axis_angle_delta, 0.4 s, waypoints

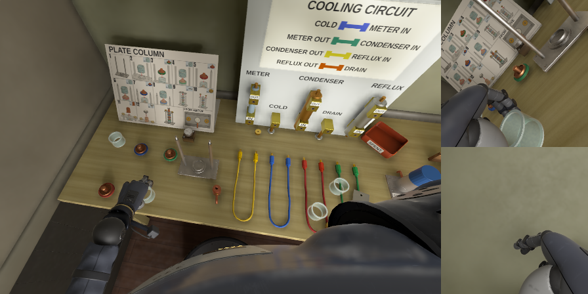R 296 -441 730, 87 49 0, 48 -85 21, 96, tips 15 -12 123, 23 106 124, 6 106 125, -10 40 66, -21 39 60. L 400 183 45, 31 7 -95, -85 47 -24, 49, tips 15 -14 124, 24 -77 125, 6 -77 125, -9 -41 58, -21 -39 53. Base. Head -15 60. Camera 115 -18 753, 49 -13 -86, -27 -96 0

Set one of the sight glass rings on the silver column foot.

right position: 0.0 0.0 0.0; thumb: 0.0 0.0 0.0; index: 0.0 0.0 0.0; middle: 0.0 0.0 0.0; ring: 0.0 0.0 0.0; little: 0.0 -0.1 0.0
left position: 0.4 -1.7 5.1; rotation: 0.01 0.02 -1.00 7.0; gripper: 3.4; thumb: 0.1 -1.9 -0.3; index: -0.1 0.9 -0.1; middle: 0.0 0.9 -0.2; ring: -0.1 -0.1 -0.1; little: 0.0 -0.1 -0.1
head: -0.1 -0.1
